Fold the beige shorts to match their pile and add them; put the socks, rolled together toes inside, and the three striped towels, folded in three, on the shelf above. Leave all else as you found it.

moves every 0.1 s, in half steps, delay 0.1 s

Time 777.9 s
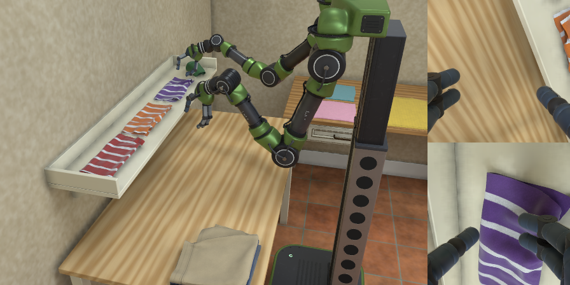C530 R456687768443582502582557498040t500471645i512528647m488528647e569676717 L477678613460591512440464572080t500549646i512452647m488452647e565698579

R502512498
R502512498
R502512498
R502512498
R502512498
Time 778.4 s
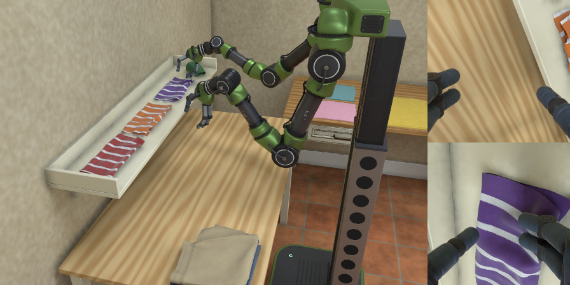C530 R456690768443582502582557498040t500471645i512528647m488528647e570677717 L477678613460591512440464572080t500549646i512452647m488452647e565698579

R502510498500498502500
R502510498
R502510498
R502512498
R502512498
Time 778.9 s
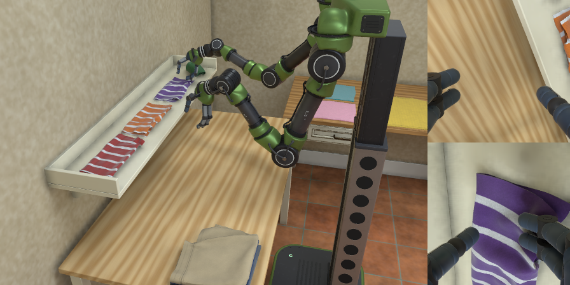C530 R456693768442582501582558499040t500471645i512528647m488528647e570677717 L477678613460591512440464572080t500549646i512452647m488452647e565698579

R503512496
R503510496
R502510498
R502508498
hold
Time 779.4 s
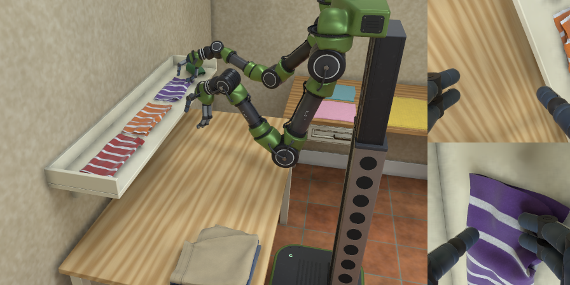C530 R456696768442582501582558499040t500471645i512528647m488528647e571678716 L477678613460591512440464572080t500549646i512452647m488452647e565698579

R502502498
hold
hold
hold
R502480498
R503462496
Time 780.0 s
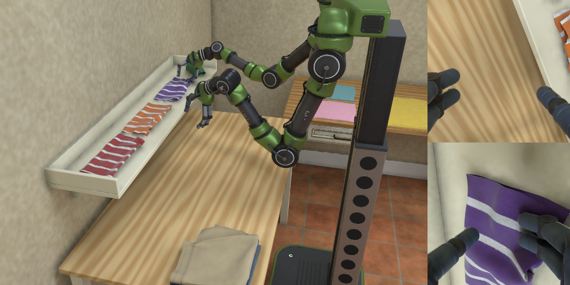C530 R456696768443582501582557499040t500471645i512528647m488528647e571678716 L477678613460591512440464572080t500549646i512452647m488452647e565698579

R502448498500500500500
R505446497t500496500i500504500m500504500
R514448490498500498500t500495500i500505500m500505500
R521452483
R526456476500498498500
